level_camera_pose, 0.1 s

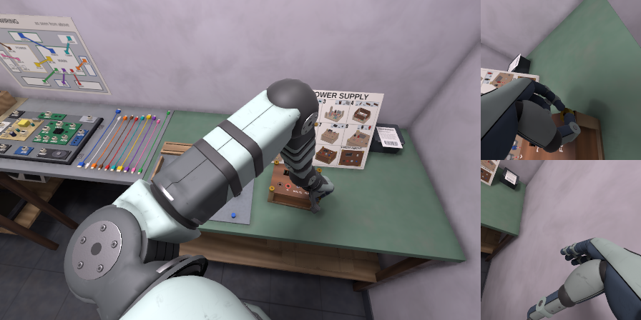R 520 214 -184, 0 100 0, 69 0 73, 81, tips 13 -10 103, 18 89 104, 3 90 105, -11 90 102. L 259 678 368, 0 100 0, -93 0 -37, 5, tips 20 -27 91, 15 -50 92, 5 -38 53, -8 -36 47. Base. Head 43 52. Camera 763, 0 79 62, 100 0 0
R630553204500600500569500573081t500500500i500500500m500500500r500500500 L565669342500600500407500463005t500500500i500500500m500500500r500500500 B500500500 E500500

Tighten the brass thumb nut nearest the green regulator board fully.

R630554204 L565669342500600500407500464005t500501500i500499500
